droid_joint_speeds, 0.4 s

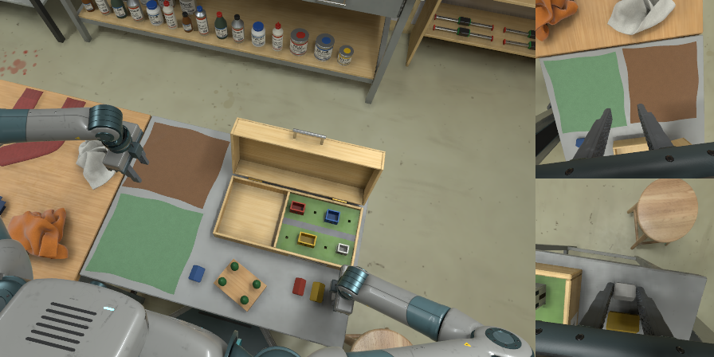R joints 69 71 -121 127 -132 57 -19, 331 -389 15, 0 0 -100, -100 -1 0, 44. L joints 91 56 -98 124 -94 84 -20, 494 274 254, 0 0 -100, 100 1 0, 49. Torso joints 837. Base. Camera 137 -209 1265, 39 10 -92, 26 -97 0

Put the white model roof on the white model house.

[0.00, 0.00, 0.00, 0.00, 0.00, 0.00, 0.00, 0.72, 0.00, 0.00, 0.00, 0.00, 0.00, 0.00, 0.00, 0.62, 0.000, 0.000, 0.000, 0.000]
